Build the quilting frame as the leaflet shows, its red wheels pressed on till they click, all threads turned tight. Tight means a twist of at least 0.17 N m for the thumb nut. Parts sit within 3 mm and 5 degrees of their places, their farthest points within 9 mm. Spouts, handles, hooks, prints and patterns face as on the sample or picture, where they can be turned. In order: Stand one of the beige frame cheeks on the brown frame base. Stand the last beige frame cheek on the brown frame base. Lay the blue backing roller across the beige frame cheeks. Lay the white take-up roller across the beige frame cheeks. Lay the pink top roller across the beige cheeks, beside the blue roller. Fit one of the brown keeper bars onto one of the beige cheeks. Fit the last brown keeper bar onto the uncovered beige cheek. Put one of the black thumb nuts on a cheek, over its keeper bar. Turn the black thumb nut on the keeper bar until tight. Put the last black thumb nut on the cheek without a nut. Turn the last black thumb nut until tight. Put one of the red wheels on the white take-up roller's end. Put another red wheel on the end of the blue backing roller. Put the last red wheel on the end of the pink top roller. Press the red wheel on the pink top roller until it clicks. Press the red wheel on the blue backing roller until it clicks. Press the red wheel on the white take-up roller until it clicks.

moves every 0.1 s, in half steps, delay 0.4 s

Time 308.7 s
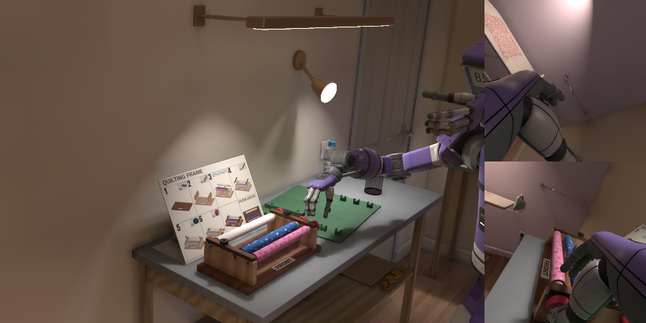C518 R569671649486593467429467438055t515512625i523582626m506582626r490540566e651650721 L606556536402501519518472594096t515512623i521394624m504394625r487393622e714567508

hold
R500500500500500500500
R500502500
R502508500
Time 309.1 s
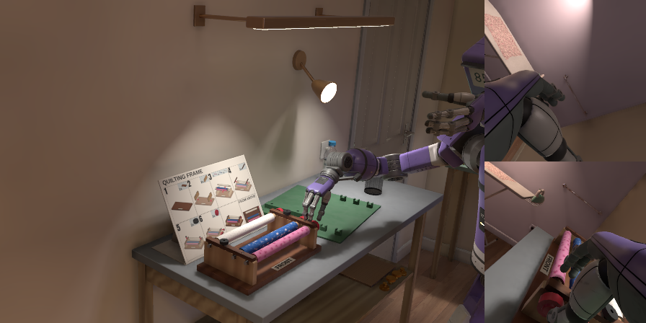C518 R567673648480595476439469427055t515512625i523582626m506582626r490540566e649650720 L606556536402501519518472594096t515512623i521394624m504394625r487393622e714567508

R502514502
R502518502
R500522500
R500522500
R498516498t500504500i500498500m500497500
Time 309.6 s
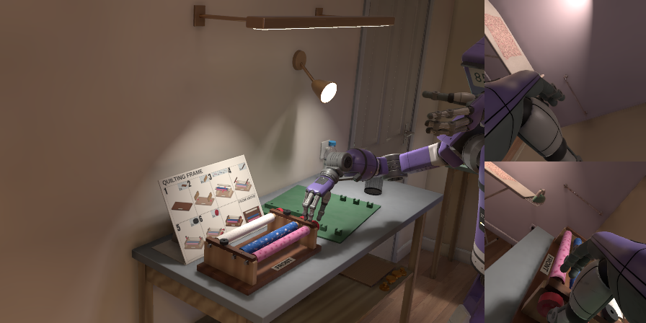C518 R567674648480595476439469427055t515512625i523582626m506582626r490540566e649651720 L606556536402501519518472594096t515512623i521394624m504394625r487393622e714567508

R496508496t500506500i500496500m500494500
R495500492t500506500
R494500494t500505500i500495500m500494500
Rt500504500i500494500m500494500
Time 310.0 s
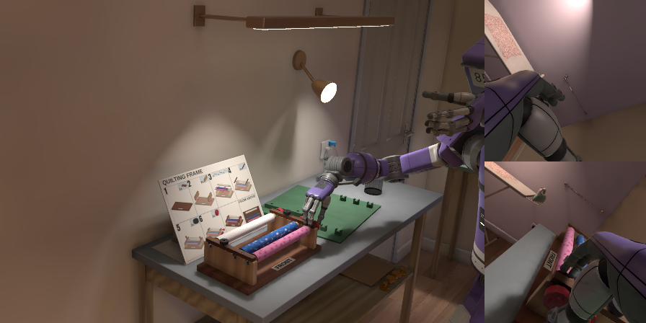C518 R567678648480595476439469427055t515512625i523582626m506582626r490540566e650652719 L606556536402501519518472594096t515512623i521394624m504394625r487393622e714567508

Rt500499500i500494500m500494500
Ri500493499m501494499
R500502500500500500500i500498499m501493499
hold
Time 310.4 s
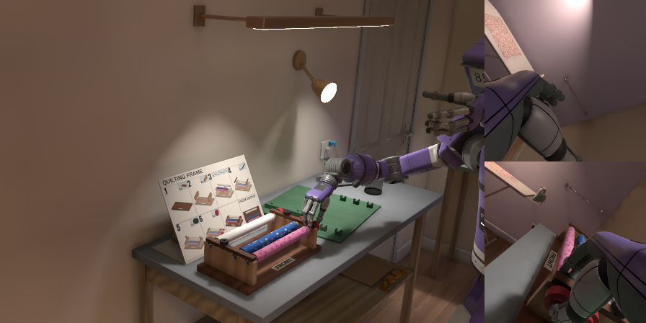C518 R566678647480595476439469427043t515518625i523577626m506576626r490540566e649652718 L606556536402500519518472594096t515512623i521394624m504394625r487393622e714567508

R502504500m500494500
Rt500507499i500497500m500497499
Rt501521496i499490498m499491496r500500498
Rt503536490i499483496m499483493r500500497
